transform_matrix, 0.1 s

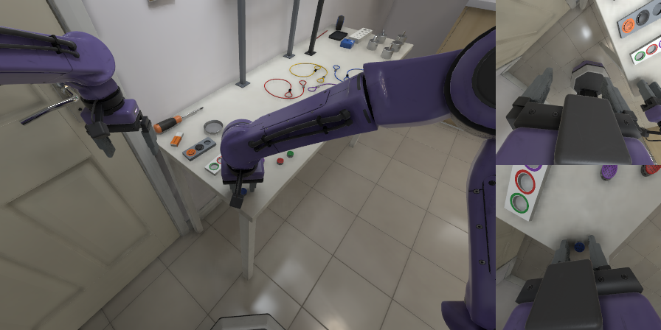R 474 -17 23, 21 0 -98, 0 -100 0, 38. L 521 244 139, 0 0 -100, 0 -100 0, 94. Camera 127 -5 525, 64 -5 -77, -7 -100 0
right matrix: 0.979 -0.002 0.205 0.474 -0.002 -1.000 -0.003 -0.017 0.205 0.002 -0.979 0.023; gripper: 0.038
left matrix: 1.000 0.000 0.001 0.521 0.000 -1.000 0.000 0.244 0.001 0.000 -1.000 0.139; gripper: 0.094

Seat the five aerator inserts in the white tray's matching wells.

right matrix: 0.979 -0.002 0.206 0.474 -0.002 -1.000 -0.002 -0.017 0.206 0.001 -0.979 0.023; gripper: 0.013
left matrix: 1.000 0.000 0.000 0.521 0.000 -1.000 0.000 0.243 0.000 0.000 -1.000 0.139
